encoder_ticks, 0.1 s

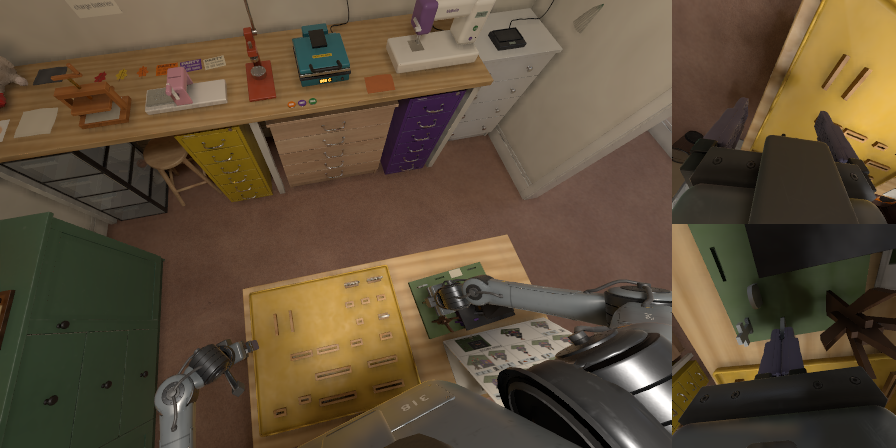R joints -16 59 -50 94 -22 -34 0, 135 -372 84, 0 0 -100, -99 13 0, 5. L joints -25 19 3 103 -58 -67 65, 241 300 158, 0 0 -100, 7 -100 0, 93. Torso joints 723. Base. Head -23 69. Camera 211 -22 1050, 33 -14 -93, -39 -92 0
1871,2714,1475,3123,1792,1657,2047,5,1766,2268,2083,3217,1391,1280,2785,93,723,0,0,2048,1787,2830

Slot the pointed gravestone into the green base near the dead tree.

1872,2712,1474,3120,1793,1658,2046,0,1766,2267,2084,3217,1391,1280,2785,93,723,0,0,2048,1788,2830
